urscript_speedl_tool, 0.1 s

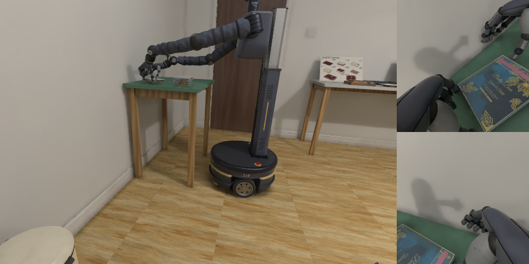R -379 132 1701, -39 80 -45, -92 -31 24, 78, tips 15 1 124, 21 93 125, 4 94 125, -12 94 121, -27 94 108. L -364 144 1521, 9 98 18, 86 2 -51, 45, tips 15 -6 124, 15 -88 126, 6 -44 75, -10 -40 66, -21 -39 60. Base. Camera 956, 1 34 94, 100 -4 0

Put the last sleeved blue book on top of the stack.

speedl(in_tool([-0.022, -0.012, 0.027, 0.00, 0.00, 0.00]), a=5) # right
rq_move(58) # right
set_thumb([0.000, 0.000, 0.000]) # right
set_index([0.000, 0.000, 0.000]) # right
set_middle([0.000, 0.000, 0.000]) # right
set_ring([0.000, 0.000, 0.000]) # right
set_little([0.000, 0.000, 0.000]) # right
speedl(in_tool([-0.011, 0.006, 0.034, 0.00, 0.00, 0.00]), a=5) # left
rq_move(135) # left
set_thumb([0.000, 0.000, 0.000]) # left
set_index([0.000, 0.000, 0.000]) # left
set_middle([0.000, 0.000, 0.000]) # left
set_ring([0.000, 0.000, 0.000]) # left
set_little([0.000, 0.000, 0.000]) # left
set_base([0.000, 0.000, 0.00])
